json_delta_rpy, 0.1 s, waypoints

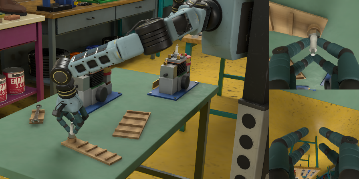R 548 -246 220, 16 -25 -95, 84 54 0, 19, tips 19 -18 131, 19 17 131, -19 17 131, -19 -17 131. L 253 619 58, 11 -27 -96, 92 39 0, 8, tips 19 11 130, 19 -13 130, -19 -7 128, -19 5 128. Base. Camera -837 1414 648, 67 -67 -32, -69 -72 3

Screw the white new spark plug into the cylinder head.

{"right": {"position": {"x": 0.0, "y": -0.7, "z": -0.2}, "rotation": {"roll": 0.1, "pitch": 0.1, "yaw": 0.4}, "grip": 0.16, "thumb": {"thumb_x": 0.0, "thumb_y": -0.1, "thumb_z": 0.0}, "index": {"index_x": 0.0, "index_y": -0.5, "index_z": 0.0}, "middle": {"middle_x": 0.0, "middle_y": 0.1, "middle_z": -0.1}, "ring": {"ring_x": 0.0, "ring_y": 0.7, "ring_z": -0.5}}, "left": {"position": {"x": 3.2, "y": -2.6, "z": 27.7}, "grip": 0.00, "thumb": {"thumb_x": 0.0, "thumb_y": -9.5, "thumb_z": -3.6}, "index": {"index_x": 0.0, "index_y": 14.8, "index_z": -5.9}, "middle": {"middle_x": 0.0, "middle_y": 8.2, "middle_z": -3.9}, "ring": {"ring_x": 0.0, "ring_y": -7.2, "ring_z": -3.6}}, "base": {"forward": 0.0, "left": 0.1, "turn_left": 0.0}}
